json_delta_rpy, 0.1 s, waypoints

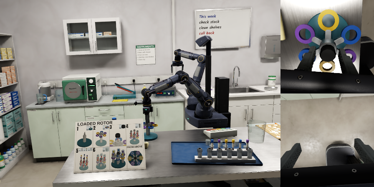R 171 -494 423, 1 -28 -96, -100 -4 0, 110. L 576 389 136, 0 0 -100, -22 -98 0, 46. Base. Camera 662 2105 690, -2 -98 -19, -100 3 -4

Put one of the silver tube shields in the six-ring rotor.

{"right": {"position": {"x": -0.2, "y": -0.6, "z": -0.2}, "rotation": {"roll": 0.1, "pitch": 0.0, "yaw": 0.0}}, "left": {"position": {"x": -0.3, "y": -0.4, "z": 11.7}, "rotation": {"roll": 0.0, "pitch": 0.0, "yaw": 0.1}}, "base": {"forward": 0.0, "left": 0.1, "turn_left": 0.0}}
